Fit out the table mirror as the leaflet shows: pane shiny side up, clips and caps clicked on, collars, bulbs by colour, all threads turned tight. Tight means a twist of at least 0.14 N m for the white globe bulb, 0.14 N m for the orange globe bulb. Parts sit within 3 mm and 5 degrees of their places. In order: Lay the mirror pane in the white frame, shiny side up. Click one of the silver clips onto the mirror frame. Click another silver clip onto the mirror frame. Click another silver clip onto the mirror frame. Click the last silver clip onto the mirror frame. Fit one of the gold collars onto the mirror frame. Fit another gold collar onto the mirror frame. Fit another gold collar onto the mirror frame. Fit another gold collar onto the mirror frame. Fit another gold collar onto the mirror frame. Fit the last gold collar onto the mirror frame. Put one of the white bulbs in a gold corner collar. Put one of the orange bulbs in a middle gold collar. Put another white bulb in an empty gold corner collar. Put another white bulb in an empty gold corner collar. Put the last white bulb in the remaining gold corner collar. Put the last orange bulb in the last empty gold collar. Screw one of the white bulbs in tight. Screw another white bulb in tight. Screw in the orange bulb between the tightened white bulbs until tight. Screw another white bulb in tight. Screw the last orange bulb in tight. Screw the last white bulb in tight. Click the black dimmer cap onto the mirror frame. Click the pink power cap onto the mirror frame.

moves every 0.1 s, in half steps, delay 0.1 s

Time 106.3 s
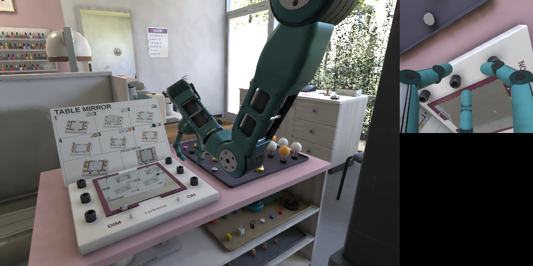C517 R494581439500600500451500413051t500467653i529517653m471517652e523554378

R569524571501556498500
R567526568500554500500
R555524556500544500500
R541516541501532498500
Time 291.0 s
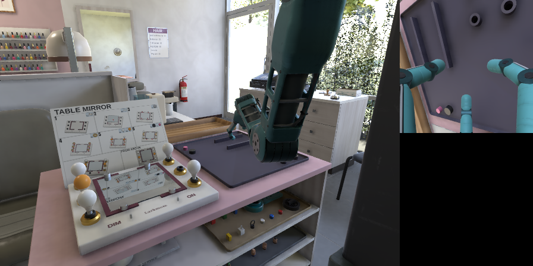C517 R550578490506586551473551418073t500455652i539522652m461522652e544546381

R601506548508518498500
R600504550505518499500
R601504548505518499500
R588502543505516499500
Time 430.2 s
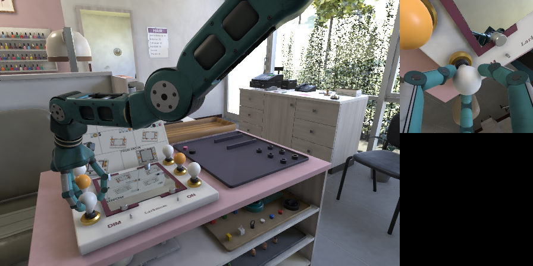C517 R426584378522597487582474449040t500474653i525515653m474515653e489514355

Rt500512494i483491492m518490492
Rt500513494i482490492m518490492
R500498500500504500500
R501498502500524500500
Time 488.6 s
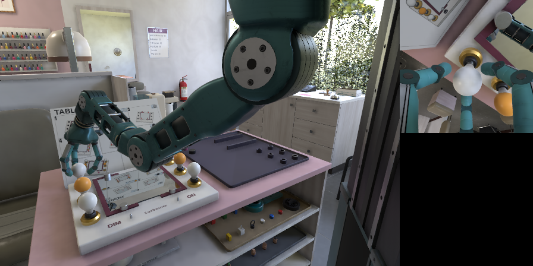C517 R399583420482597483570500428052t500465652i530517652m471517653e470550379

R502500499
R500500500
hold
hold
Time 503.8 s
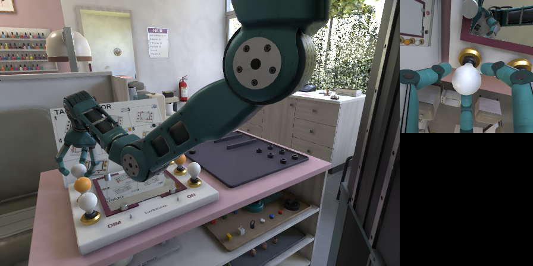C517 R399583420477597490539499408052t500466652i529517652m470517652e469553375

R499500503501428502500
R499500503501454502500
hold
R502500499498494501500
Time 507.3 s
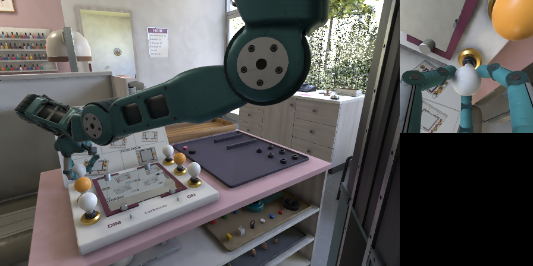C517 R399584420487597522414500450038t500474652i523513652m476514652e451529370

R502498499500496500500t500499500i501500500m499500500
R500498500500488500500t500499500i501501500
R500500500500474500500t500498500i501501500m499501500
R500500500500456500500t500498500i502501500m499501500
R503500501500432500500t500495500i504502500m496502500
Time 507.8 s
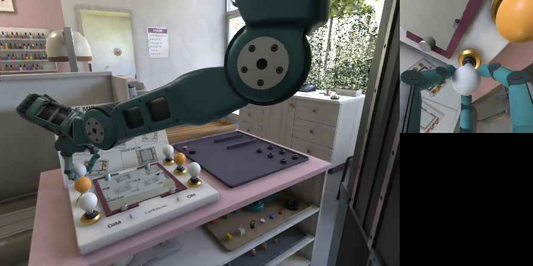C517 R399584420484597520420500439042t500471652i525514652m474515652e454537369

R503500503500412500500t500495500i504502500m496502500
R503500503500402500500i503502500
R501500504500400500500i502501500
R499500504500400500500
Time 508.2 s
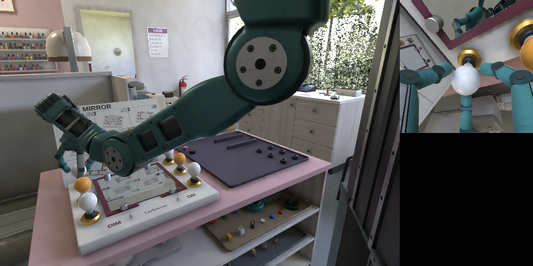C517 R399584420476597509462499408051t500466652i528516652m470517652e461548369

R499500504500400500500
R499500504501398502500
R499500504501402502500
R499500503501420502500
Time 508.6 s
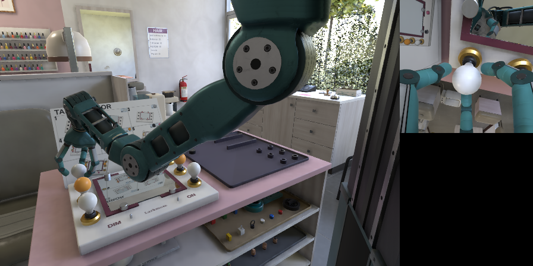C517 R399583420476597492532500405052t500466652i529517652m470517652e468553374

R499500503500442500500
R500500500498468501500
R500500500498488501500
hold
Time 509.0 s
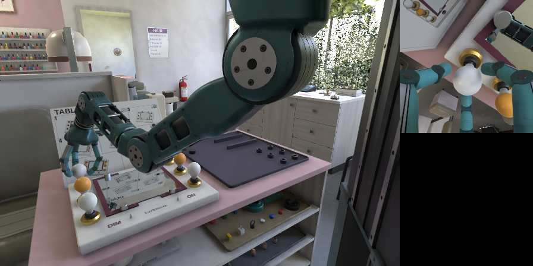C517 R399583420482597482570500428052t500466652i529517652m470517652e470550379

hold
Rt500502500i498499500m502499500
Rt500504500i496498500m504498500
Rt500504500
Rt500504500i496498500m504498500
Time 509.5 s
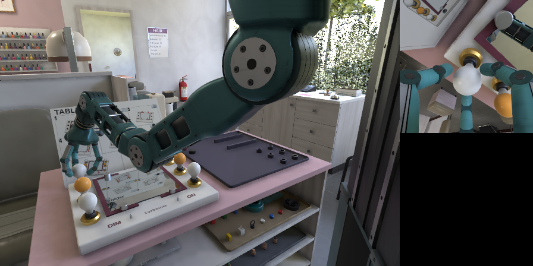C517 R399583420482597482570500428047t500468652i527516652m472516652e470550379

Rt500504500i496498500m504498500
Rt500504500i496498500m504498500
Rt500504500i501500500m499500500
Rt500499500i499499499m501499499
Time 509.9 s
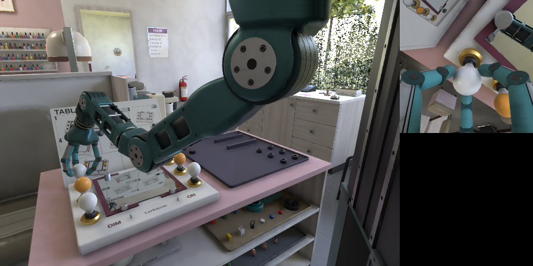C517 R399584420482597482570500428041t500473652i525515652m474515652e470550379

Rt500504498i493496497m508496497
Rt500509496i486492494m515492494
R502500499500504500500t500513495i482490492m518490492
R502500499500520500500i483490493m517490493
R502498499500542500500
R503498497500568500500
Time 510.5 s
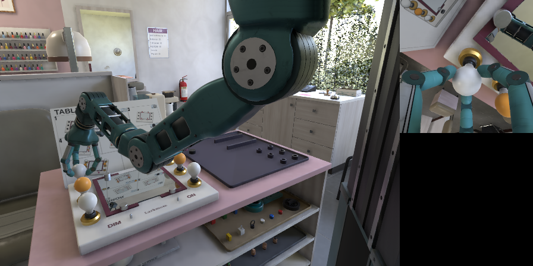C517 R399584420481597483566500424037t500474651i523514652m476514652e470551379

R503500497500590500500
R503500495502600499500
R501500496501602497500
R501500496499602498500
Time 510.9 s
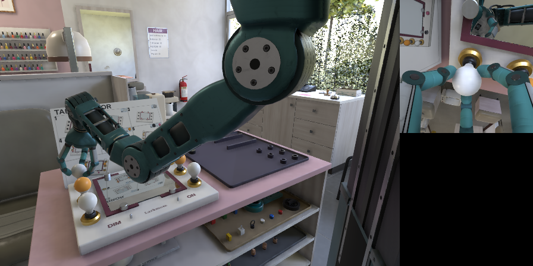C517 R399584420474597499505500400037t500474652i523513652m476514652e466553371

R501500496500602500500
R498500494500602500500
R498500494499600498500
R499498496499584498500
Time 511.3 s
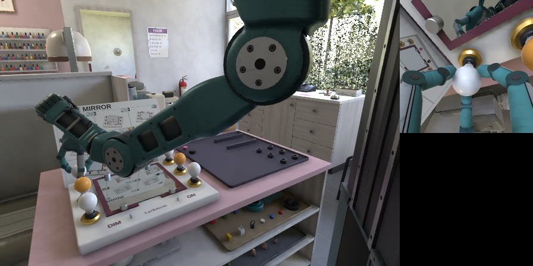C517 R399584420479597516438499422037t500474652i523513652m476514652e456541369

R499498496500560500500
R499498498500532500500
hold
hold
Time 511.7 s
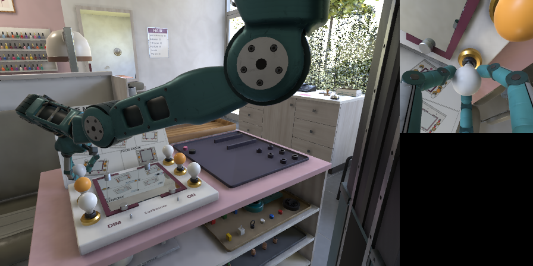C517 R399584420487597522414500450037t500474652i523513652m476514652e451529370

hold
Rt500506498i492495497m509495497
Rt500501500i499500500m501500500
R501498497500496500500t500499500i501500500m499500500
R502500499500490500500t500498500i501501500m499501500
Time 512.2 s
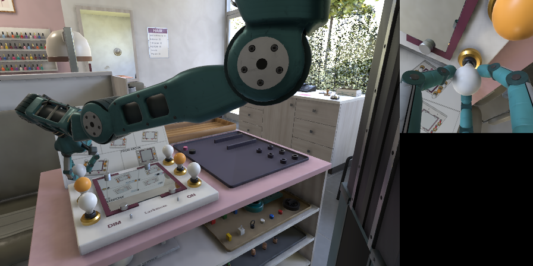C517 R399584420487597522414500449040t500473652i524514652m474515653e451529370

R500500500500474500500t500498499i502501499m499501499
R500500500500456500500t500498500i502501500m498501500
R503500501500432500500t500495500i504502500m496502500
R503500503500412500500t500495500m497502500
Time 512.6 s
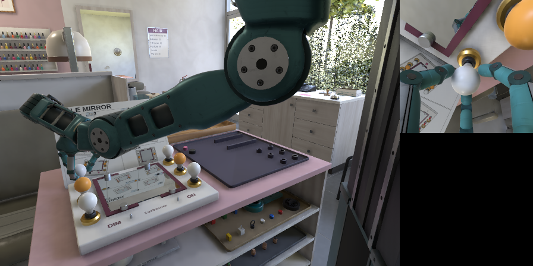C517 R399584420481597517433500426046t500469652i527515652m472516652e456541369

R502500506500402500500t500496500i503502500
R501500504500400500500
R501500504501400502500
R501502504501400502500
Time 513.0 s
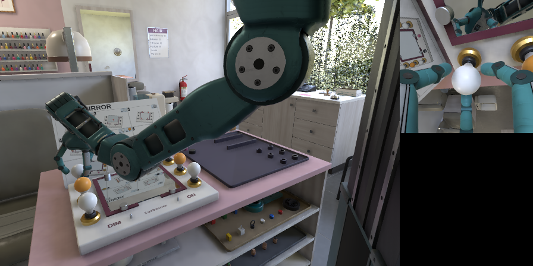C517 R399584420475597502488499401052t500466652i529517652m470517652e463550370

R499500504500400500500
R499500503500404500500
R497500503501420502500
R499500503501440502500
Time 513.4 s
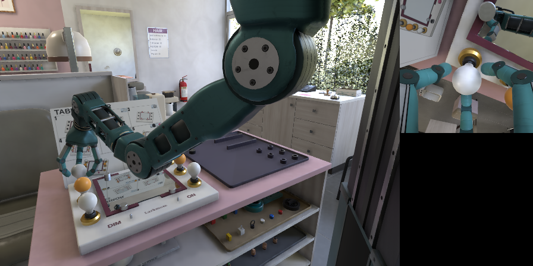C517 R399584420480597485559500419052t500466652i530517652m470517652e470552377

R500498500501468502500
R502500499498488501500
hold
R500500500
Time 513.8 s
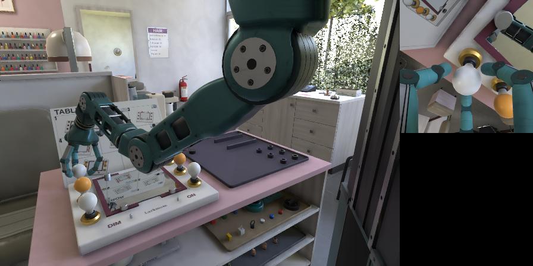C517 R399584420482597482570500428052t500466652i530517652m470517652e470551379

Rt500501500i498499500m502499500
Rt500504500i496498500m504498500
hold
Rt500504500i496498500m504498500
Rt500504500i496498500m504498500
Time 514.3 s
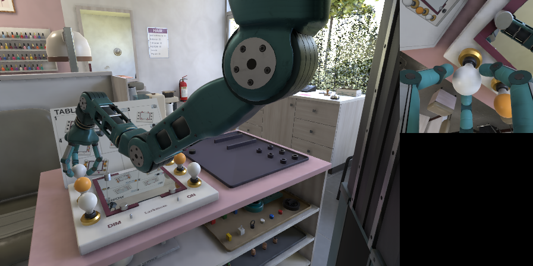C517 R399584420482597482570500428044t500470652i526515652m474515652e470551379

Rm504498500
Rt500504500i501500500m499500500
Rt500499501i499500500m501499500
Rt500504499i493496498m508496497
Rt500508497i486492495m515492494
R500500500500504500500t500512495i483490492m518490492
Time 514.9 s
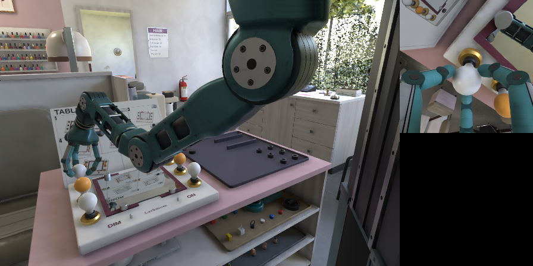C517 R399584420482597482570500428039t500473652i524514652m475514652e470551379

R500500500500520500500
R500500500500542500500t500509496i487492494m514492494
R501500497500570500500t500507498i490494496m512493496
R501500497502590499500t500508497i488493495m513492494
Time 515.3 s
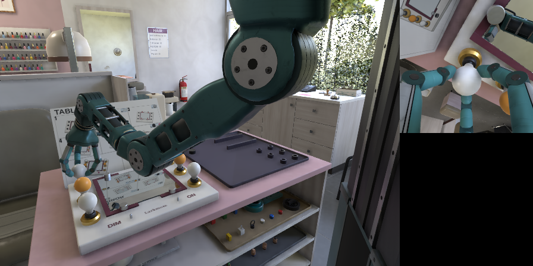C517 R399584420477597487547499412038t500474652i523513652m476514652e470553376

R501500497502600499500t500509496i486492494m515491493
R501500496500602500500t500511495i485491493m517490492
R501500496500602500500t500511496
R501500496499602498500
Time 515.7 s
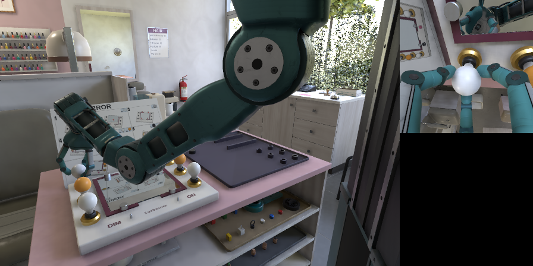C517 R399584420474596505478499402037t500474651i523513652m476514652e464551369

R499498496499602498500
R499498496499600498500
R499498496500584500500
R499498498500560500500
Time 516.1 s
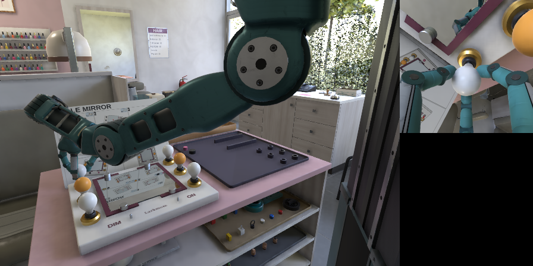C517 R399584420483597519426499433037t500474652i523513652m476514652e456540369

R501498497500532500500
R502498499500512500500
hold
hold
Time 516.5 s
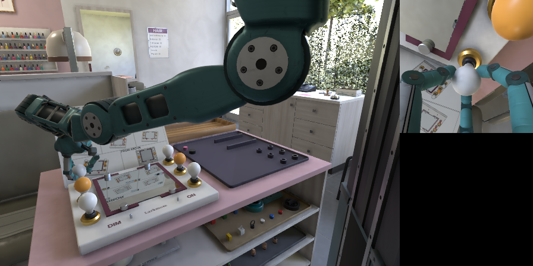C517 R399584420487597522413500450037t500474652i523513652m476514652e451529370

Rt500508497i489493495m512492495
R502498499500498500500t500503499i496498499m504497499
R502498499500494500500t500499500i501500500m499500500
R502498499500488500500t500499500
R502500499500474500500t500498500i501501500m499501500
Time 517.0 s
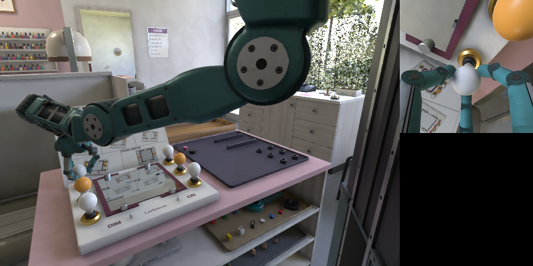C517 R399584420486597522415500447041t500472652i524514652m474515653e452531370

R500500500500456500500t500498500i502501500m499501500
R501500502500432500500t500495500i504502500m496502500
R501500504500412500500i504502500
R503500503500402500500i503502500
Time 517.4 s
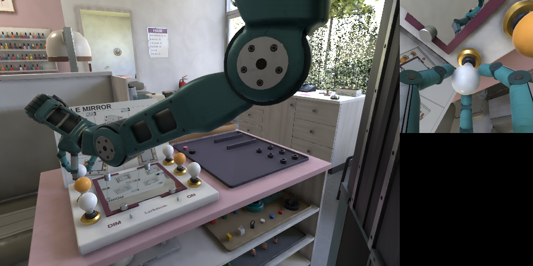C517 R399584420478597513447499415049t500468652i527516652m471517653e459545369

R503500503500400500500t500498500i502501500
R501500504501400502500
R499500504501400502500
R499500504500400500500
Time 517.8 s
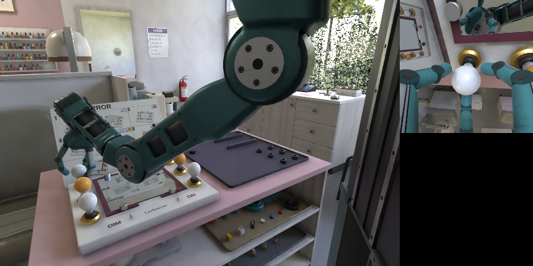C517 R399584420475597496515499401052t500466652i529517652m470517653e467553372

R499502504500404500500
R499500503501420502500
R498500501501440502500
R498498501501466502500
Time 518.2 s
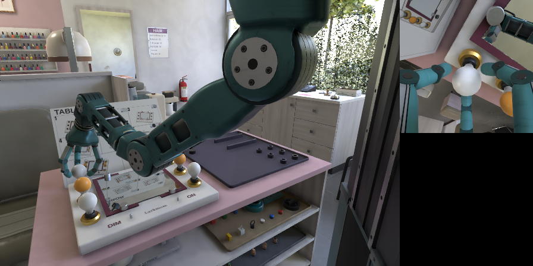C517 R399584420481597483566500425052t500466652i529517652m470517653e470551378

R500500500
hold
hold
Rt500502501i498499501m503498500
Rt500504501i496498501m505497500
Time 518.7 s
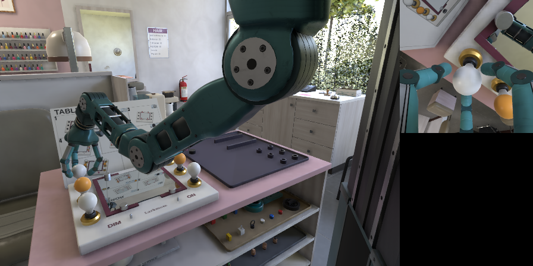C517 R399584420481597483570501428052t500466652i529517652m470517653e470551379

Rt500504500i496498500
Rt500506500i495497500m505497500
Rt500506500i495497500m505497500
Rt500505500i495497500m501500500
